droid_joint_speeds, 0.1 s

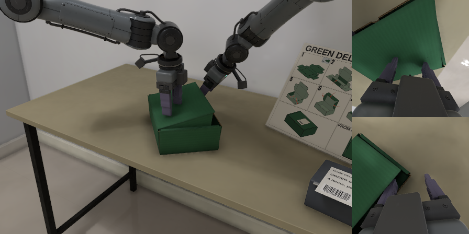R joints 40 14 -88 58 -29 -8 24, 439 33 87, 12 52 -85, 99 -4 11, 75. L joints -11 17 -48 99 -3 -75 -31, 233 48 113, 7 -3 -100, -99 -11 -7, 66. Torso joints 685. Base. Camera -539 -381 522, 79 42 -45, 48 -88 2

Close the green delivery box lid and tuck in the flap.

[0.01, 0.20, 0.05, 0.32, -0.03, -0.12, 0.06, 0.20, 0.00, 0.00, 0.00, 0.00, 0.00, 0.00, 0.00, 0.29, 0.000, 0.000, 0.000, 0.00]
